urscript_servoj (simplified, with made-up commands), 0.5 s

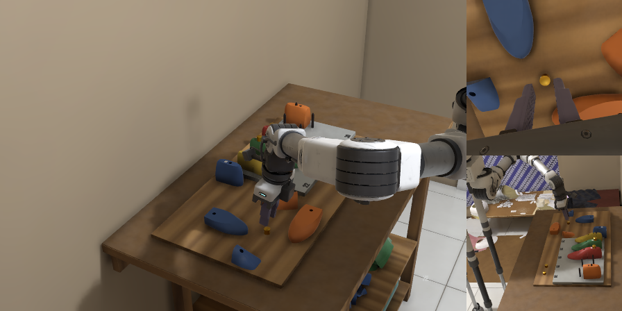R joints -71 109 105 125 91 61 -50, 662 78 64, 17 -1 -99, -6 -100 0, 26. Torso joints 631. Base. Camera 199 1065 928, 41 -74 -54, -89 -46 -4
servoj([-1.2398, 1.8979, 1.8317, 2.1871, 1.5818, 1.0657, -0.8759])
rq_move(196)
set_torso([0.631])
set_base([0.000, 0.000, 0.0000])

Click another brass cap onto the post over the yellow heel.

servoj([-1.2079, 1.8489, 1.9090, 2.1712, 1.6688, 1.0339, -0.9104])
